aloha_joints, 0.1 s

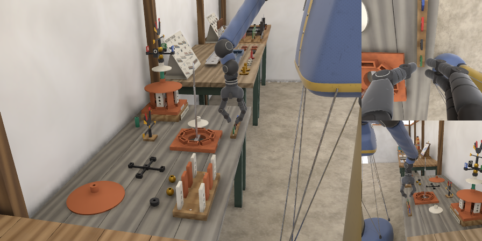R joints 80 71 -124 125 -56 -24 -36, 415 -432 94, -5 1 -100, -99 11 5, 19, tips 0 -23 175, 15 19 177, -15 19 177. Torso joints 841. Base. Camera 327 1248 784, 19 -91 -38, -98 -18 -6
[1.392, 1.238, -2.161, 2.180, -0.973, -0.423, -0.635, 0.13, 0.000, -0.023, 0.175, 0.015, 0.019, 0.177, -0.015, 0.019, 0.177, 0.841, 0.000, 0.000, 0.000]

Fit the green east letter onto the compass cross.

[1.340, 1.242, -2.123, 2.159, -0.962, -0.431, -0.687, 0.12, 0.000, -0.021, 0.175, 0.015, 0.017, 0.177, -0.015, 0.017, 0.177, 0.842, 0.000, 0.000, -0.001]
